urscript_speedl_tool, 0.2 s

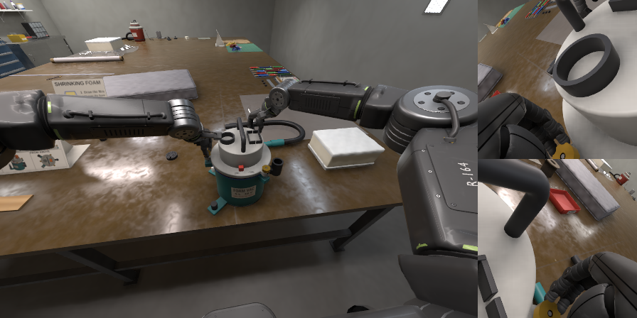R 65 355 534, 0 100 0, -59 0 81, 16, tips 11 25 104, 21 55 106, 5 53 104, -8 34 49, -18 34 44. L -111 356 416, 0 100 0, -6 0 -100, 16, tips 17 -25 104, 20 -54 105, 4 -53 105, -8 -34 49, -18 -33 44. Base. Head -8 43. Camera 568, 0 68 73, 100 0 0

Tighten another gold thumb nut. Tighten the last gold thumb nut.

speedl(in_tool([0.002, 0.000, 0.004, -0.03, -0.01, 1.10]), a=5) # right
rq_move(251) # right
set_thumb([0.005, 0.023, -0.015]) # right
set_index([-0.004, -0.011, -0.004]) # right
set_middle([0.001, -0.005, -0.001]) # right
set_ring([0.000, 0.005, -0.003]) # right
set_little([0.000, 0.006, -0.005]) # right
speedl(in_tool([0.002, 0.000, -0.001, 0.00, 0.00, 1.06]), a=5) # left
rq_move(251) # left
set_thumb([-0.005, 0.015, 0.010]) # left
set_index([0.001, -0.006, 0.002]) # left
set_middle([0.000, -0.003, 0.005]) # left
set_ring([-0.005, -0.005, -0.006]) # left
set_little([0.000, -0.005, 0.000]) # left
set_base([0.000, 0.000, 0.00])
set_head([0.00, 0.00])
